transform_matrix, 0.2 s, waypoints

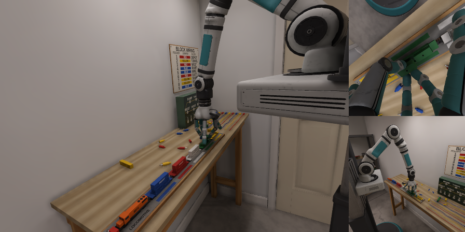R 466 15 57, 0 0 -100, 94 35 0, 15, tips 0 -16 147, 106 -34 135, 9 12 147, -9 13 147, -105 -35 135. Base. Camera -109 619 370, 78 -57 -24, -60 -79 -9
matrix: -0.350 0.937 -0.001 0.466 0.937 0.350 0.001 0.015 0.001 -0.001 -1.000 0.057; gripper: 0.015; thumb: 0.000 -0.016 0.147; index: 0.106 -0.034 0.135; middle: 0.009 0.012 0.147; ring: -0.009 0.013 0.147; little: -0.105 -0.035 0.135
base: 0.000 0.000 0.000

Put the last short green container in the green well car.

matrix: -0.341 0.940 0.021 0.468 0.940 0.341 0.007 0.015 0.000 0.022 -1.000 0.052; gripper: 0.000; thumb: 0.000 -0.013 0.146; middle: 0.009 0.010 0.146; ring: -0.009 0.011 0.146
